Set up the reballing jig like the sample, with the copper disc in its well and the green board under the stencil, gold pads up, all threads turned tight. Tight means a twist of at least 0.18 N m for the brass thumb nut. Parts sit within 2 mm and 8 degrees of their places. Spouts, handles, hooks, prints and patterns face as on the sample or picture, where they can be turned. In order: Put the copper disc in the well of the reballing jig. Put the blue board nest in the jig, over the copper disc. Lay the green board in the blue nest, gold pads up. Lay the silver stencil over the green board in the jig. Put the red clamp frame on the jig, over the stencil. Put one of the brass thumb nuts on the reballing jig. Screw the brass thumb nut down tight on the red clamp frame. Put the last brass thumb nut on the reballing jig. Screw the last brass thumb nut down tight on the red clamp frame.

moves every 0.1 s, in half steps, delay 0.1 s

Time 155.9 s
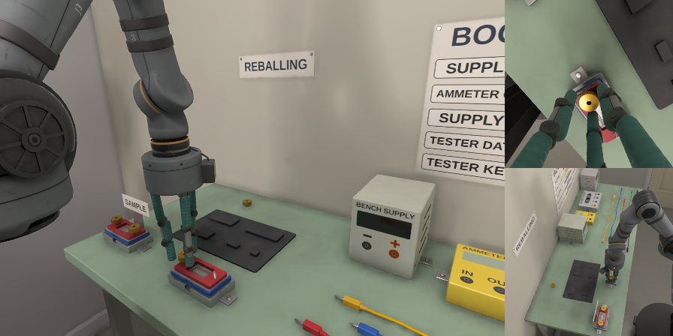C518 R463581373500600500537500593034e457453352

R500500500500392500500
R500500500500390500500
R500500500500390500500
R500500500500392500500
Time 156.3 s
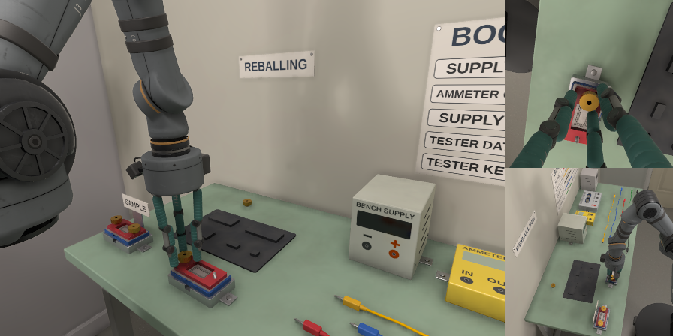C518 R463581373500600500457500590034e457453350

R500500500500392500500
R500500500500392500500
R500500500500390500500e503506486
R500500500500390500500
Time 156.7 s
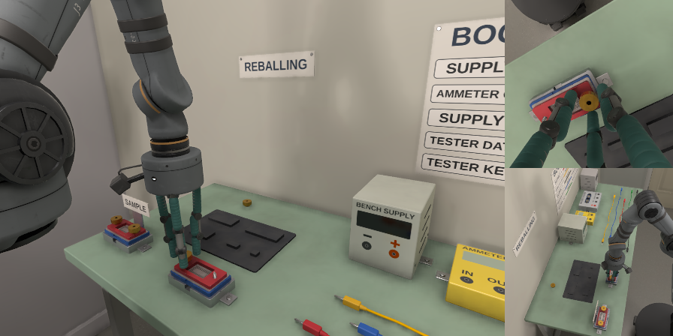C518 R463581373500600500404500530034e457454349

R501500498500392500500
R499500502500392500500
R499500502500390500500
R500500500500390500500
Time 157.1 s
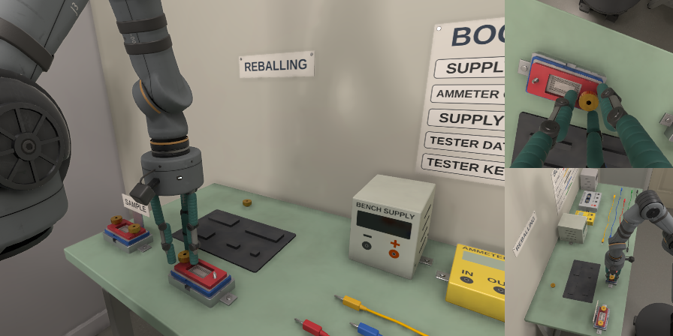C518 R463582373500600500414500449034e457455347

R501500498500392500500
R500500500500392500500
R499500502500390500500
R500500500501390498500
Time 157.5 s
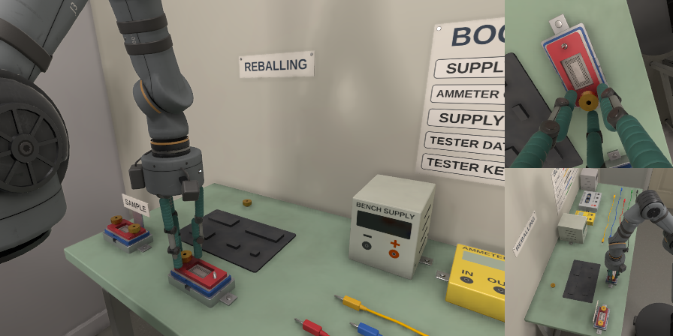C518 R463581373499600500479500402034e458455346

R501500498501390498500
R500500500500392500500
R500500500500392500500
R500500500500406500486
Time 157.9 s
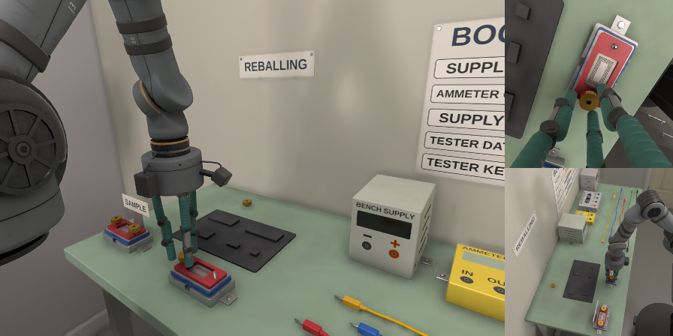C518 R463581373499600500558501419034e458455346

R500500500500482500500
R500500500500564500500
R500500500500602500500
R500500500500610500500
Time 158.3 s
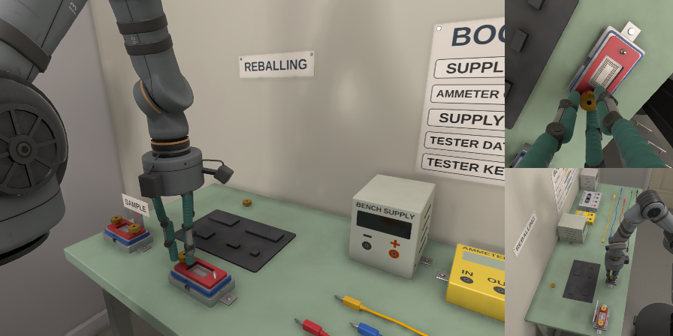C518 R463582373500600501554501416024e458455346

R500500500499610502500
R500500500499610502500e501502496
R500500500500610500500
R498500499499610502500
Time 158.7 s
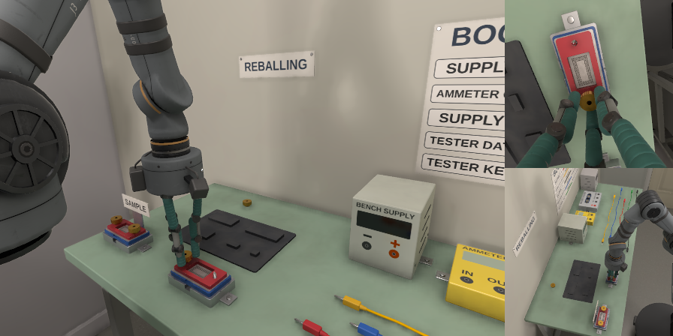C518 R463582373500600500474500403024e458455346

R498500499499610502500
R498500499499610502500
R500500500499610502500
R500500500502610501500
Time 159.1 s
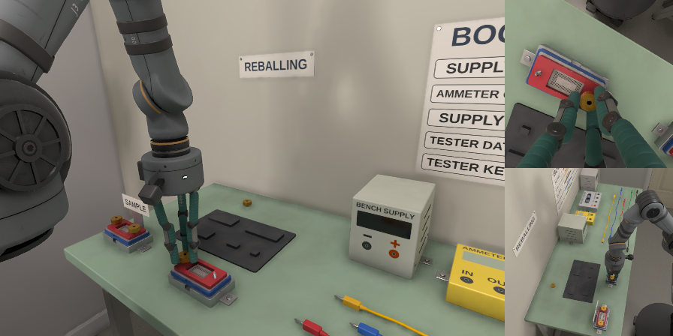C518 R463582373500600500411500454024e457455347

R500500500502610501500
R499500502499608502500
R499500502501608503500
R499500502502610501500
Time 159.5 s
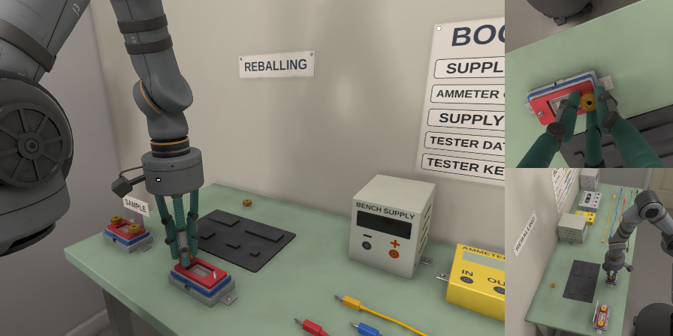C518 R463582373500600500406500535024e457454348

R499498502500610500500
R499498502500608500500
R500498500502608501500
R500498500502610501500
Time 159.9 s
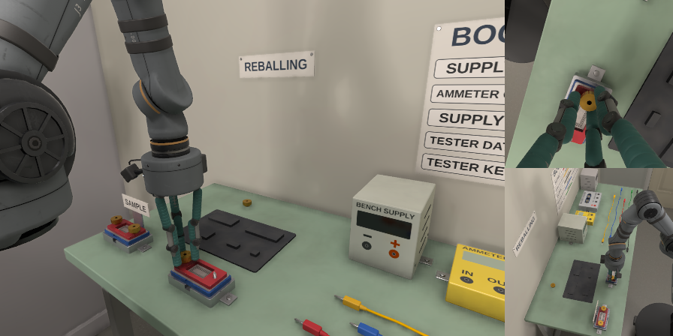C518 R463582373500600500462500593024e457454350

R502498501500610500500
R502498501500608500500
R502498501500608500500
R502498501500610500500
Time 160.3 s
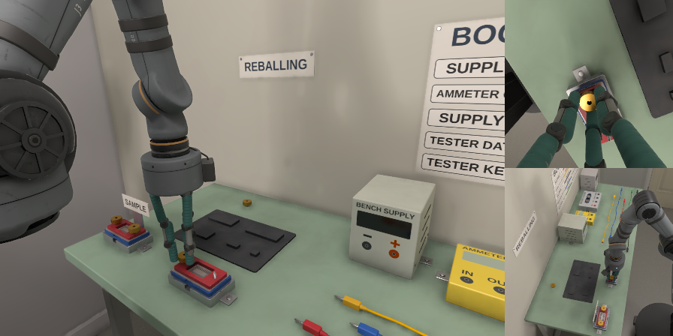C518 R463582373500600500543500590024e457453351

R500498500500610500500e499498497
R500498500500610500500
R501498498502610501500
R500498500500602500500
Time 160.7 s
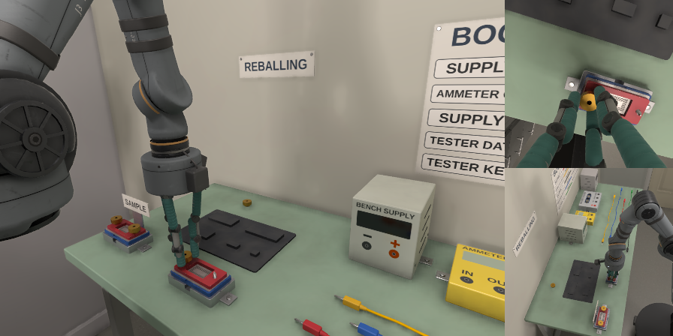C518 R463582373500600500596500529024e457453352

R501498498500562500500
R501498498500522500500
hold
hold
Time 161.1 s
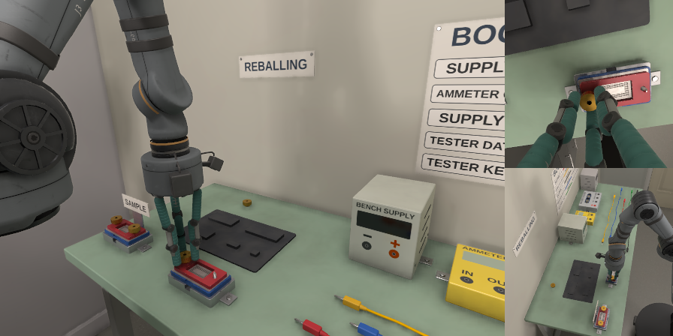C518 R463582373500600500600500490024e456452353

R501498498500454500510
R501498498500408500500
R501498498500390500500
R500500500500390500500
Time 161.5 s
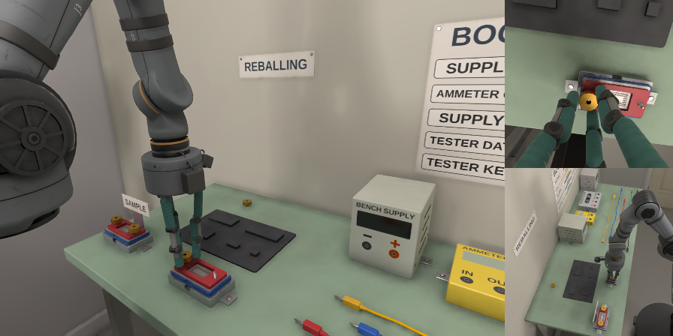C518 R463581373500600500594500534031e457452352

R499502502500390500500
R500500500500390500500
R500500500500390500500
R500500500500392500500
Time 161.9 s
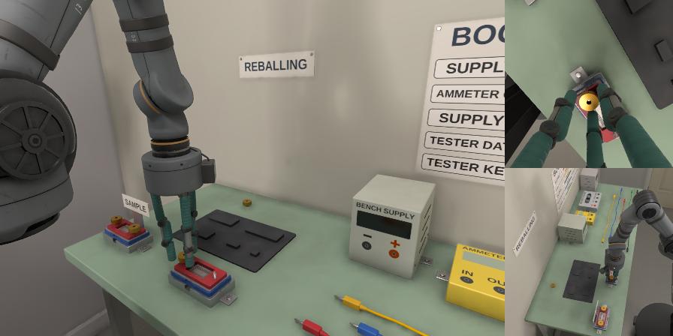C518 R463581373500600500538500593034e457453351

R500500500500392500500
R500500500500390500500
R500500500500390500500
R500500500500392500500
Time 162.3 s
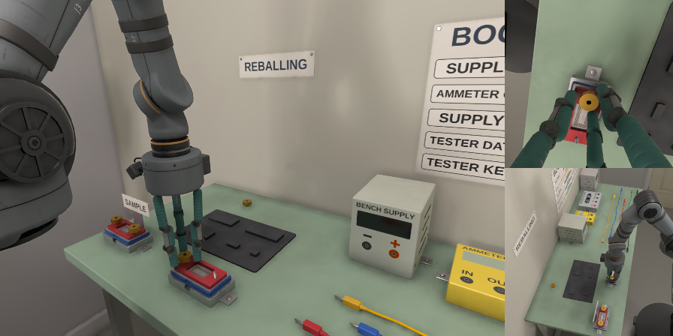C518 R463582373500600500457500590034e457454350

R500500500500392500500
R500500500500390500500
R500500500500390500500
R500500500500392500500
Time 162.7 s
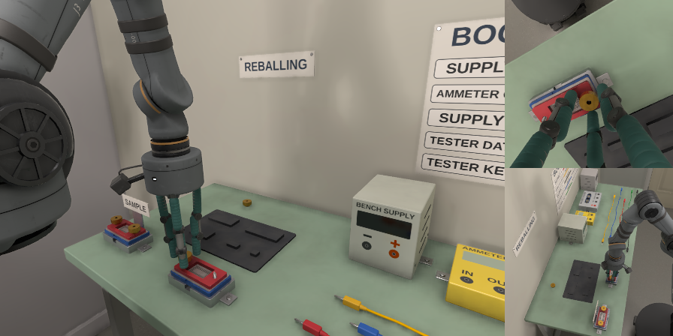C518 R463582373500600500404500529034e457454349

R500500500500392500500
R500500500500390500500
R500500500500390500500
R500500500500392500500
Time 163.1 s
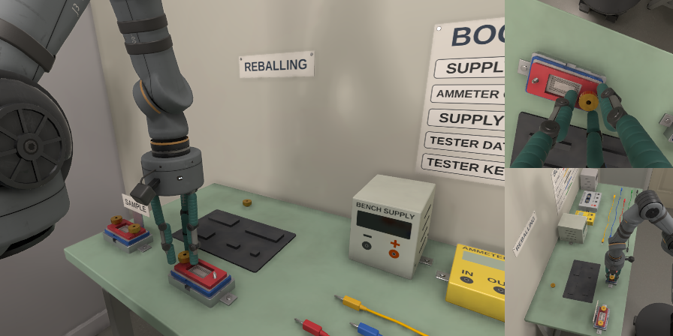C518 R463582373500600500414500449034e457454348

R500500500500392500500
R500500500501390498500
R500500500501390498500
R500498500500390500500
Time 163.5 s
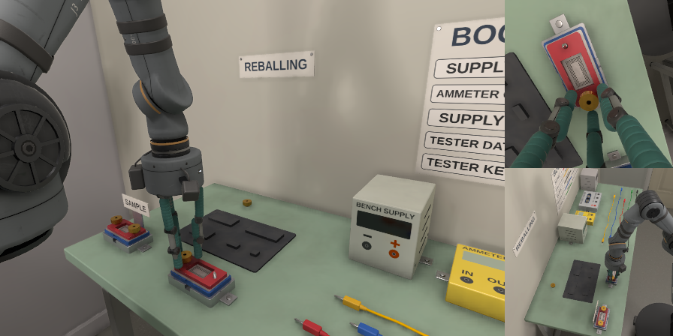C518 R463582373500600500479500402034e458455347

R500500500500392500500
R500500500500392500500
R500500500500390500500
R500500500500406500487
